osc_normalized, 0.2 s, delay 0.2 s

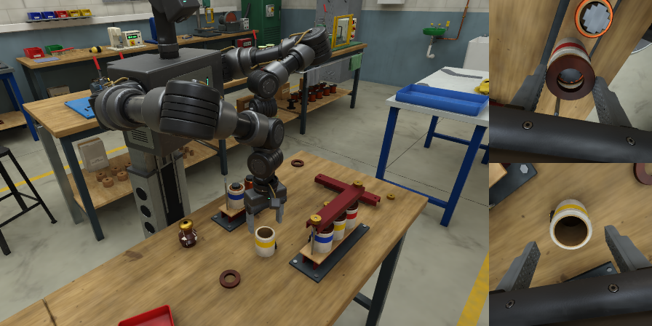R 480 -152 106, 0 0 -100, -54 -84 0, 81. L 349 82 151, 0 0 -100, -100 8 0, 57. Base. Camera 793 -754 695, -46 74 -49, 86 51 -3

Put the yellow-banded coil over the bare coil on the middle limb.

[0.002, -0.005, -0.142, 0.000, 0.000, 0.000, -0.47, -0.002, 0.000, -0.028, 0.014, 0.001, 0.000, 0.22, 0.000, 0.000, 0.000]
